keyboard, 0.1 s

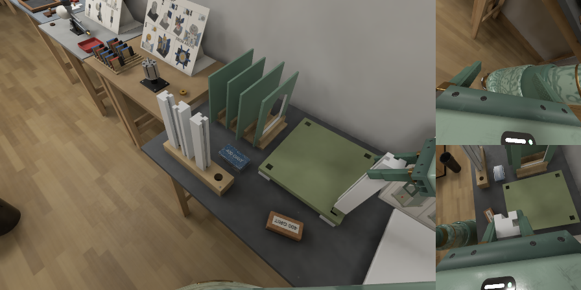R 344 392 243, -47 76 44, 67 -1 74, 36. L -354 729 -14, 55 62 56, 83 -40 -38, 110. Base. Head -2 52. Camera 1475, 0 79 61, 100 0 0

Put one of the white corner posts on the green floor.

R> f1 x36
